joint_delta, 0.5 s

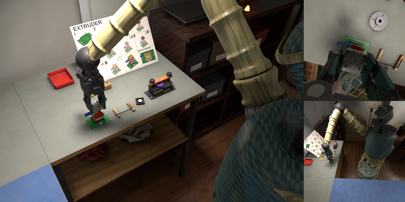R joints 144 24 12 108 -38 -45 -113, 709 -284 102, -1 1 -100, -66 -75 0, 41. Torso joints 557. Base. Camera 293 447 895, 17 -71 -68, -97 -26 2

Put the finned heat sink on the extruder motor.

R483497496503493521505460 B500500500
